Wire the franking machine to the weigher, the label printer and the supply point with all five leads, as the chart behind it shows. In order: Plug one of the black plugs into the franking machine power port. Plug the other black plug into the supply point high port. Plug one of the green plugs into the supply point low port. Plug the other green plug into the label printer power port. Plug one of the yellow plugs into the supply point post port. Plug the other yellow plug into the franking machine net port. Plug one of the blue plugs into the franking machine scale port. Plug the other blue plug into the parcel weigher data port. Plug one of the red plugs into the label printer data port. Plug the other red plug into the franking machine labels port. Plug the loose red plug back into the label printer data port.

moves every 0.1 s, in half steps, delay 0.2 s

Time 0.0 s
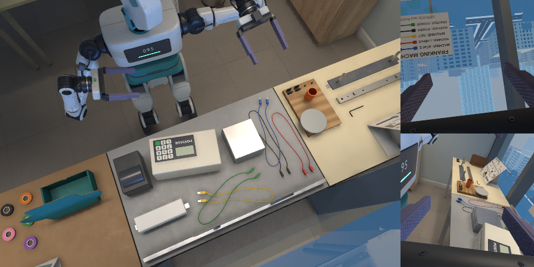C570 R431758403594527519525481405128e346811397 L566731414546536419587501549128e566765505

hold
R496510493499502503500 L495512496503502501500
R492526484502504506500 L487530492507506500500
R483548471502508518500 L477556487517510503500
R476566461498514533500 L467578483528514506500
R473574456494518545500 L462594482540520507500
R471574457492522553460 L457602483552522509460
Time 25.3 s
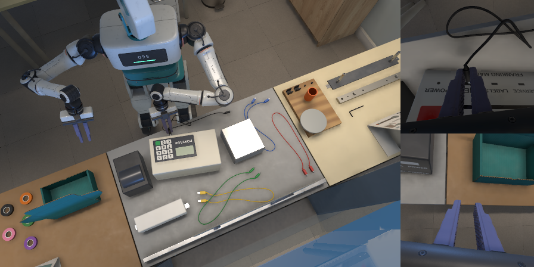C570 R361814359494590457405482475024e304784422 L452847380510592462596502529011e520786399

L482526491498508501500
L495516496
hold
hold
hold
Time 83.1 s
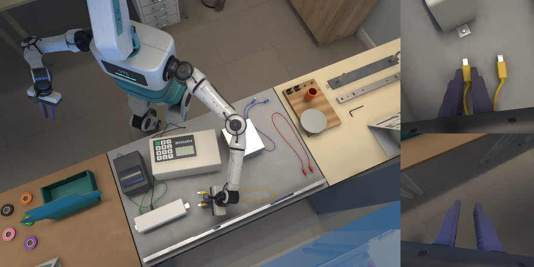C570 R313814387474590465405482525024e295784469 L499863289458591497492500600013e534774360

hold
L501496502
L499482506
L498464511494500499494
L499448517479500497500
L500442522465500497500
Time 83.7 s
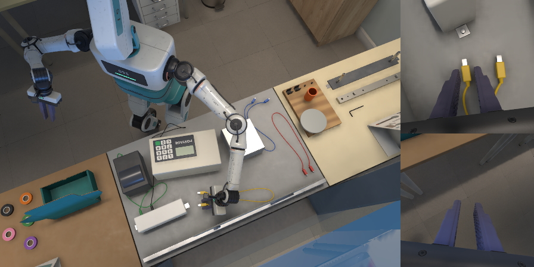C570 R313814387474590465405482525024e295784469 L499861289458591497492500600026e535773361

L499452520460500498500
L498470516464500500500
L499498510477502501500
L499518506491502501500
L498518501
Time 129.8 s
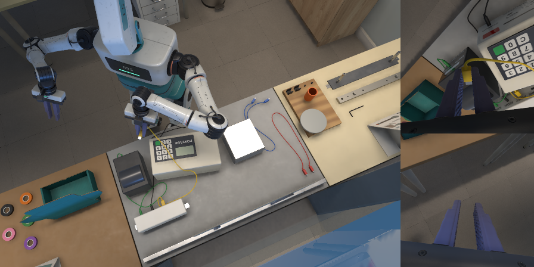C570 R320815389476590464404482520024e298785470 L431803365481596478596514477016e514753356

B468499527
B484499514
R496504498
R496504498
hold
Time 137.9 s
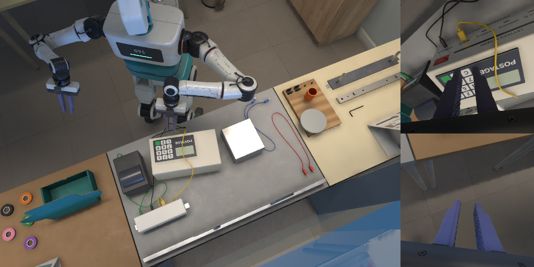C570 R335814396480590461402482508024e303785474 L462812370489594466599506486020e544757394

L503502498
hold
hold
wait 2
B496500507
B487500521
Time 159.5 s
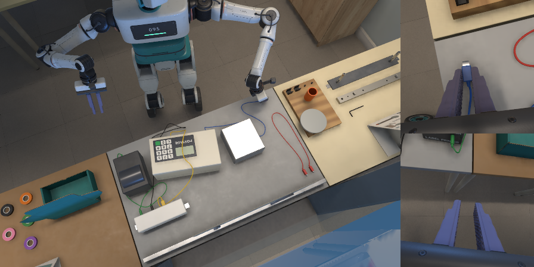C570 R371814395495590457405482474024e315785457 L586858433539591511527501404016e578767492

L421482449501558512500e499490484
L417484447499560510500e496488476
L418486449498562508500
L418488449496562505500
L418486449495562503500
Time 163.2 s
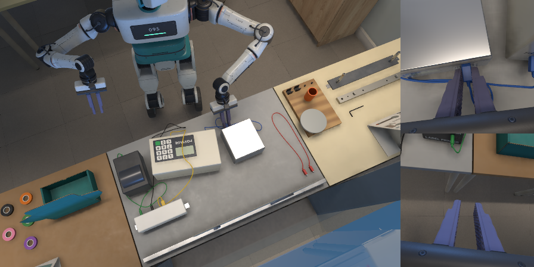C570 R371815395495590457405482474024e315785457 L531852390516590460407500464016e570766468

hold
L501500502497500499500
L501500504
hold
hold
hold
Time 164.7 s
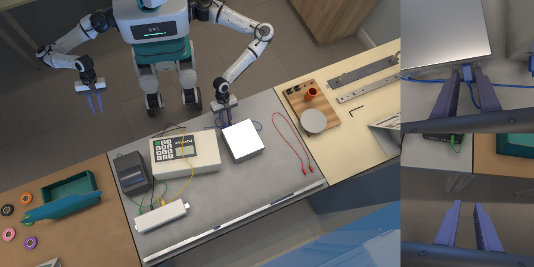C570 R371814395495590457405482474024e315785457 L531853390515590458407499464030e570766468

L496478512
L495458518498496501500
L500436519492486506500
L507424514486474512500
L517416503483460518500
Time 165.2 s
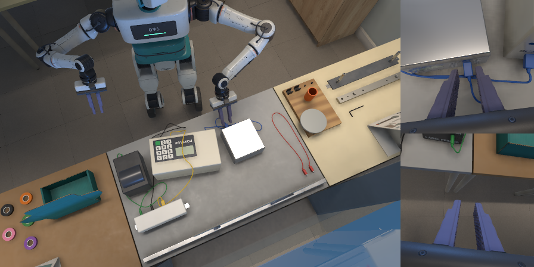C570 R371814395495590457405482474024e315785457 L530846393516589457407498462030e571765471

L524416496479454523500
L528420491471454522500
L528428488466460518500
L524438489468468514500
L519450490473476510500
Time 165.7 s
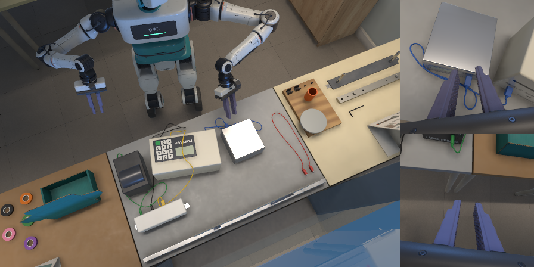C570 R371814395495590457405482474024e315785457 L536823393519581445430471434030e576761482

L514462493481484508500
L509476496490492507500
L503488498
hold
hold
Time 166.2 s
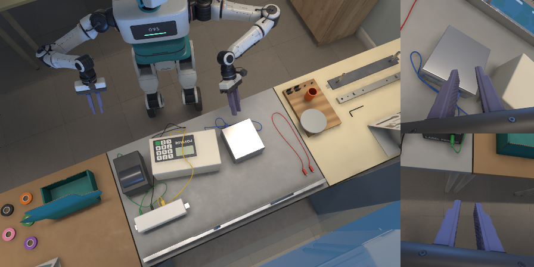C570 R371814395495590457405482474024e315785457 L540813391522572434445453430030e578761489

hold
hold
hold
L500502500
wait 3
B500500505
B500500517
B501500532
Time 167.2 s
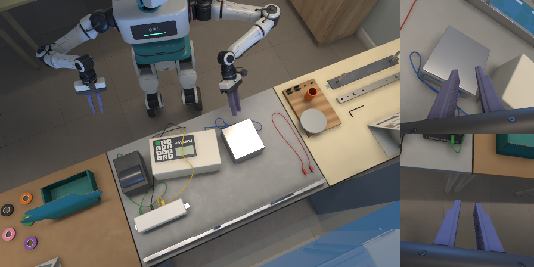C570 R371814395495590457405482474024e315785457 L540813391522572434445454430030e578761489

R502500499 L502500503 B501500545
R503500498 L504500502500498500500 B501500555
B501500564
B501500570
L501502502 B501500573
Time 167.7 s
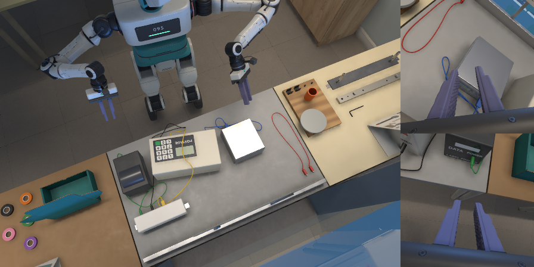C570 R390814385502590456410482459024e323785440 L558813408533572439457454422030e579761507

B501500573
B501500570
B501500563
B501500555
L499500498 B501500544
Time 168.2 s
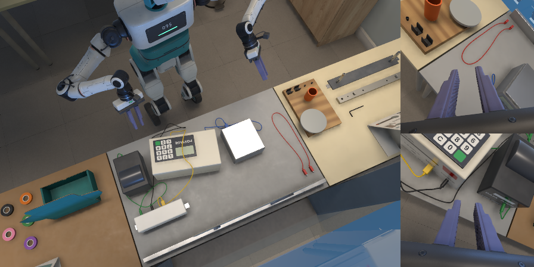C570 R426814376513590459425482437024e346785410 L581813443548572450480454414030e575762545

B501500532
R498500501 L499500498 B500500517
L499498498 B502500508
R497500499 L498498497 B510500510
B523501522
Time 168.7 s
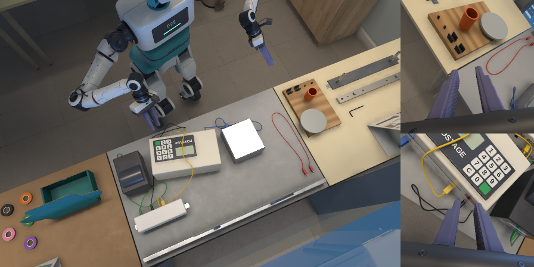C570 R443814375518590461433482428024e362785397 L588813461554572456491454412030e568762564

L503504498 B535501536
R506502498 L506504501 B546502548
B554503556
B559503562
B562504565
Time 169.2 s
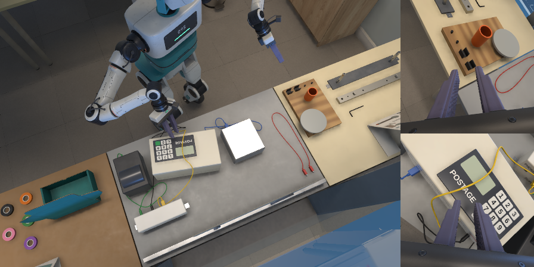C570 R470814364524590463443482420024e383785379 L604812467559572464502454411030e571761566

B563504566
L501502502 B561504564
B556503559
B549502552
B541502543
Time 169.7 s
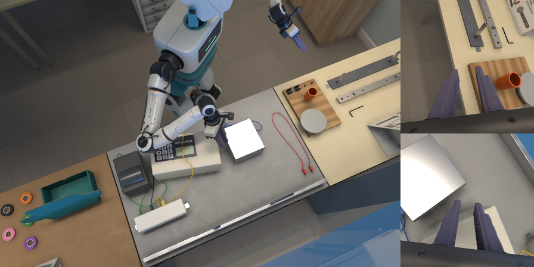C570 R530815352531590470464482409024e441785346 L634813485566572479523454414030e578761573

L497498499 B530501531
B517501518
R496498501 B506500507
L496496498
hold
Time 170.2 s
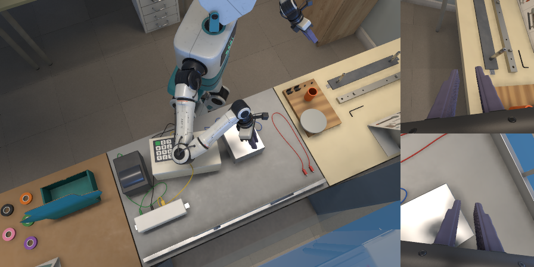C570 R560815352535590474475482405024e478785333 L647813496568572487534454418030e581762577

L502500499
R500500500
hold
hold
R517508493502506496500e504500499
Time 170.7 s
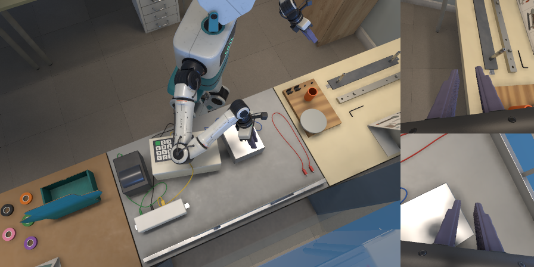C570 R559814352535590474475482405024e477785333 L647813496568572487534454418030e581761577

R538518485507516493500e512502499
R560528475512524490500e527518504
R577536468514530486500
R590544462515534483500
R601548457517538479496
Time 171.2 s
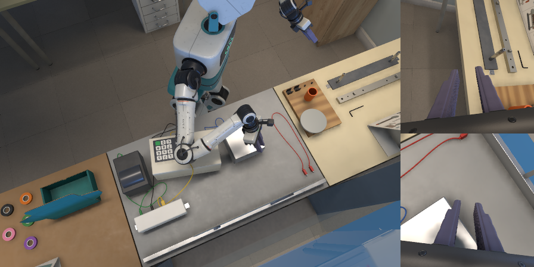C570 R569819348537590475462490408024e481787333 L647813496568572487534454418030e581761577

R606548457519540478500
R604548458519542478500
R604548455519540478500
R604550455521540477500
R606550457521540477500
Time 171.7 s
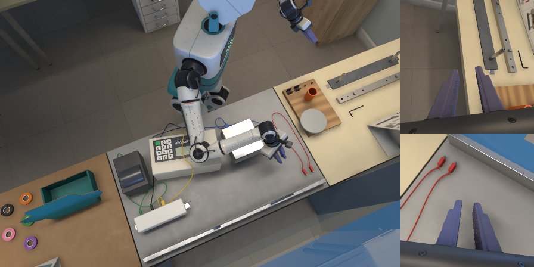C570 R596832336543587476432515429020e496799340 L647813496568572487534454418030e581761577

R599550458521538477500
R581550466517530482500
R558548476512522485500
R533540485506512491500
R514530493504506495500
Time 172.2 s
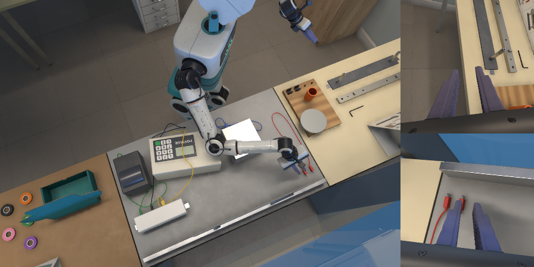C570 R621846326550583478418539458020e513806349 L647813496568572487534454418030e581761577

R505516497501502497500
hold
R500500500
hold
hold
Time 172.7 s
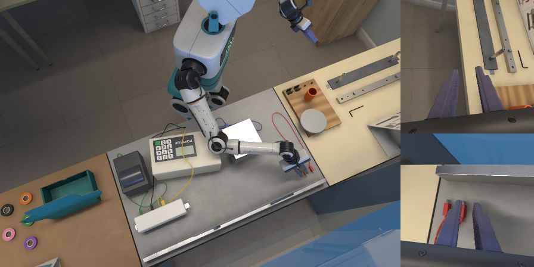C570 R625852325552582477417542463020e516807352 L647813496568572487534454418030e581761577

R504502507
R509504511
R512506511
R508506509499498498500
R506512506
R504520502
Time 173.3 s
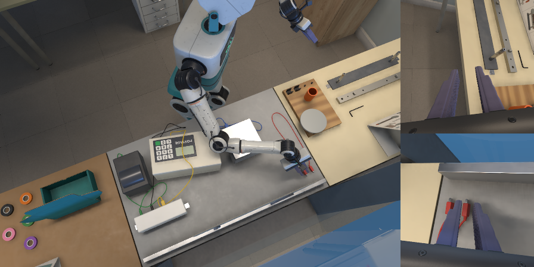C570 R627853327552582477417542463020e518808353 L647813496568572487534454418030e581761577

R504524502
R503524501
R503518501
R501514502
R501510502
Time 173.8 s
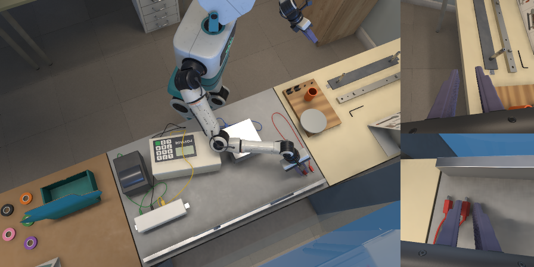C570 R628858327553582477418542462020e518809355 L647813496568572487534454418030e581761577

R503508501
R507504503
R508504504
R511504505
R511506505
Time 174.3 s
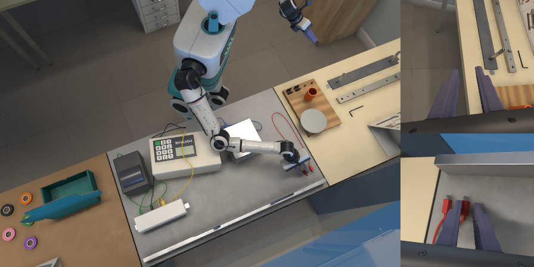C570 R629860328553582477418543462020e519810356 L647813496568572487534454418030e581761577

R509506503
R508504504
hold
R504500502
hold
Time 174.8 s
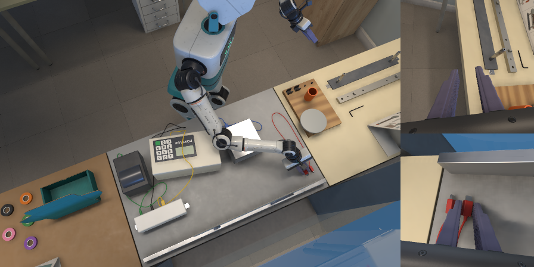C570 R631861329553582477418542462020e521809357 L647813496568572487534454418030e581761577

R502500499500500500494
hold
hold
hold
R500500500500500500492
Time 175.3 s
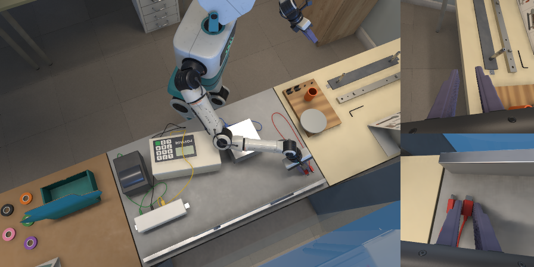C570 R631861329553582477418542462019e522809357 L647813496568572487534454418030e581761577

R500500500500500500492
R503502501497500507500
R507502503491500523500e547466510
R505504504486500533500e569446514
R504506502484500534500e574438521
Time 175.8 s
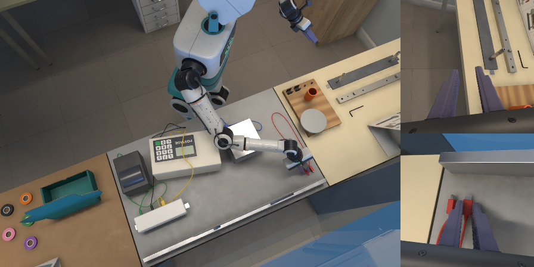C570 R632861329549584476416538461016e523808358 L647813496568572487534454418030e581761577

R500508500486500533500
R500510500487500530500e574444550
R500510500489500527500e570444562
R496508498494500516500e546466544
hold
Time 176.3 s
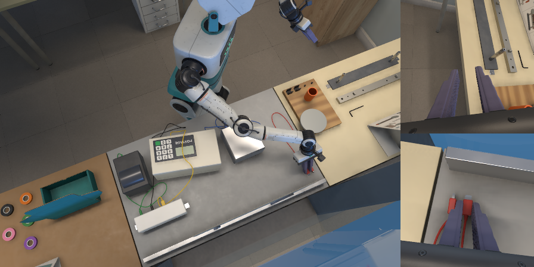C570 R633862330522590463409505458016e543793366 L647813496568572487534454418030e581761577

hold
hold
hold
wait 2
R496488501
R493470504
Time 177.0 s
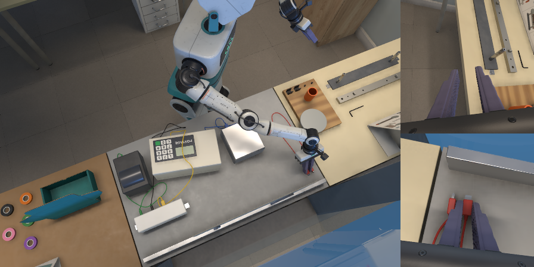C570 R633862330518590461409500458016e548788372 L647813496568572487534454418030e581761577

R487456520503498498500
R478454539506496498500
R467458551509494496500
R460460563512490492500
R452464572514486488500
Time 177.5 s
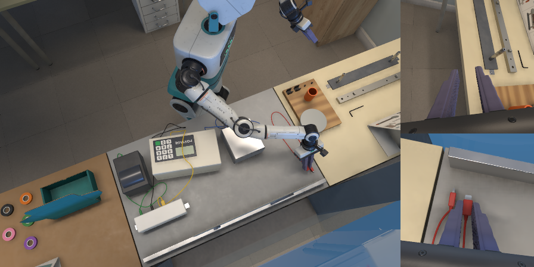C570 R630854334520591463410502457016e541790363 L647813496568572487534454418030e581761577

R447462583517486486500
R444460590519484485500
R443462591515484490500
R440462590511484495500
R440462590508486502500
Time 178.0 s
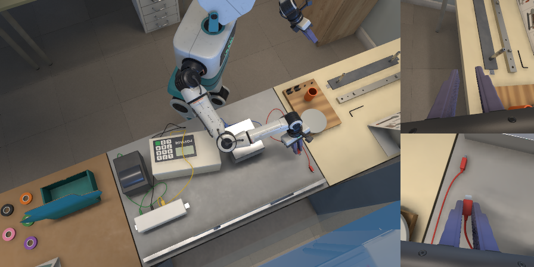C570 R617843354534591478417518447016e523796349 L647813496568572487534454418030e581761577

R437464590506486506500
R437464590506486508500
R437464590507486507500
R437462590508488504500e511476495
R440464587507488503500e514454486
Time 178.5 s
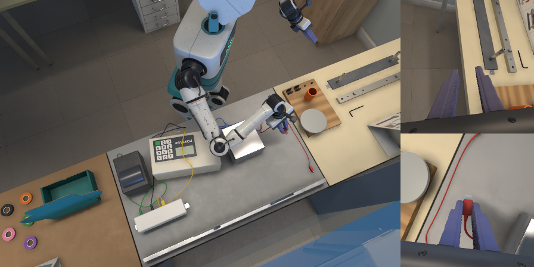C570 R599833378536592488425521438016e517797346 L647813496568572487534454418030e581761577

R449468575507490500500e511450483
R459476561506492498500e511464491
R471484543506494498500e508480497
R483490528e506488498
R492494513
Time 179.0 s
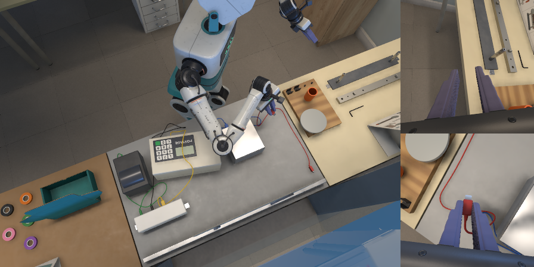C570 R584824399537593496431524432016e520788343 L647813496568572487534454418030e581761577

hold
hold
hold
hold
B498500496
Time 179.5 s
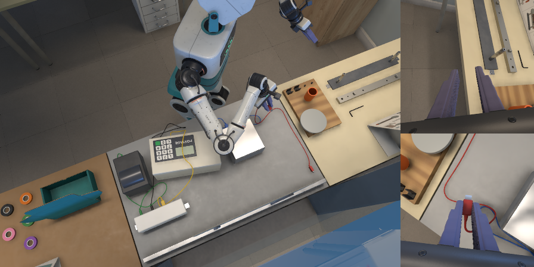C570 R582822402537593498432525431016e521786343 L647813496568572487534454418030e581762577

B492500487
B485500475
L497498499 B478501464
L499498498 B471501453
L499500498 B465502443
R497498499 B461502435
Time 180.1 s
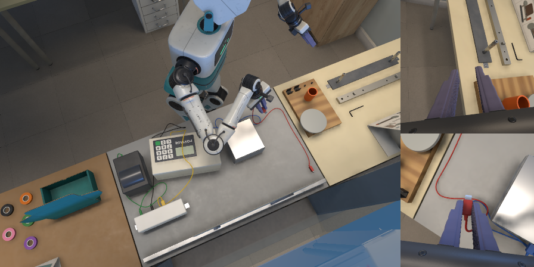C570 R572822399536593496428525436016e507786344 L643813488567572483528454416030e583762573

L499498498 B458503429
B456503426
R500500500 B455503424
B455503424
B457503426
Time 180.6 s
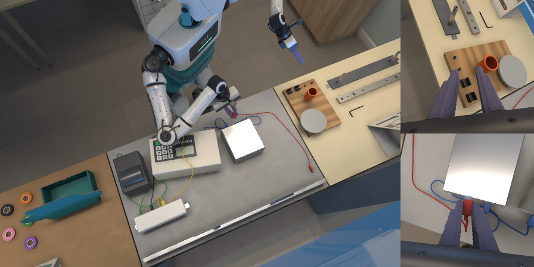C570 R533822392534593487414526456016e457786355 L625813460561572467506454411030e588761558

B460503431
B463503438
B468502447
B474501456
L501502502 B480500467
